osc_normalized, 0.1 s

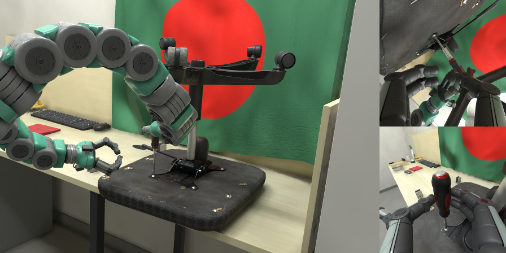R 779 -343 236, 72 63 -29, 65 -76 -2, 25, tips 0 -21 144, 12 21 146, -12 21 145. L 683 -266 157, 75 -65 -13, 57 53 63, 12, tips 0 15 129, 12 -14 130, -12 -14 130. Camera -406 -931 591, 90 36 -25, 39 -92 7

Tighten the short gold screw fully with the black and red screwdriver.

[0.000, 0.000, 0.000, 0.000, -0.002, -0.075, 0.84, 0.000, 0.000, 0.000, 0.000, 0.000, 0.000, 0.000, 0.000, 0.000, 0.000, 0.000, 0.000, 0.000, 0.000, 0.000, 0.80, 0.000, 0.000, 0.000, 0.000, 0.000, 0.000, 0.000, 0.000, 0.000]
